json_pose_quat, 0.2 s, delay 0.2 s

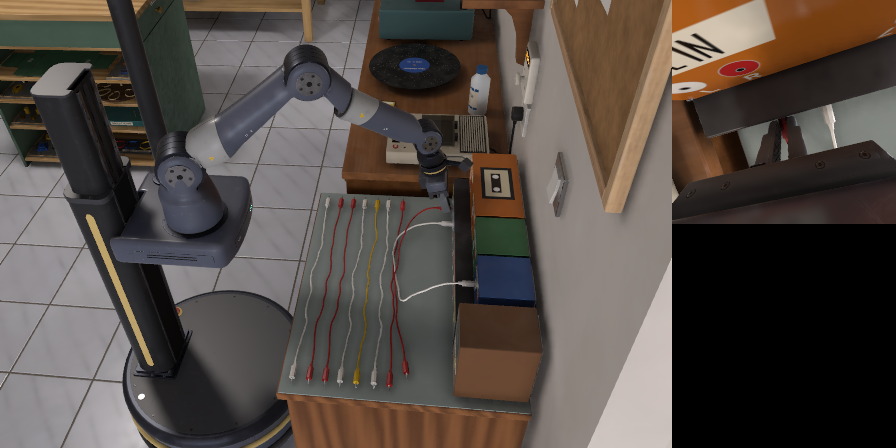R 682 151 48, 28 0 -96, 0 -100 0, 11. Base. Camera 614 -1123 1154, -13 72 -68, 99 13 -5
{"arm": {"position": [0.682, 0.151, 0.048], "rotation": [0.001, 0.990, 0.001, 0.141], "gripper": 0.011}, "base": [0.000, 0.000, 0.000]}

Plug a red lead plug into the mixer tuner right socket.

{"arm": {"position": [0.693, 0.151, 0.049], "rotation": [0.002, 0.988, 0.001, 0.156], "gripper": 0.000}}
